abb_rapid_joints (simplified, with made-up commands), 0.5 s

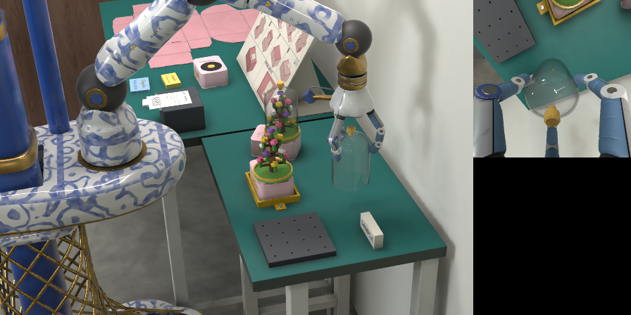R joints 16 39 -10 77 7 64 -62, 569 -202 164, 0 1 -100, 81 59 1, 78, tips 0 -47 147, 41 23 146, -41 24 147. Torso joints 524. Base. Camera 88 -1597 1053, 14 84 -53, 98 -19 -5
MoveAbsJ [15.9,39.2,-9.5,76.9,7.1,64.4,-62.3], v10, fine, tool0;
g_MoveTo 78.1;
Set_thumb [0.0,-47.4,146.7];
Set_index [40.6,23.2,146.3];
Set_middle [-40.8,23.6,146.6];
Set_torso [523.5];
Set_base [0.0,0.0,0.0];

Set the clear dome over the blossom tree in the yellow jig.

MoveAbsJ [11.3,18.5,-10.2,94.6,3.9,67.6,-58.4], v300, fine, tool0;
g_MoveTo 63.2;
Set_thumb [0.0,-42.5,145.6];
Set_index [34.3,19.6,145.7];
Set_middle [-34.5,19.9,146.0];
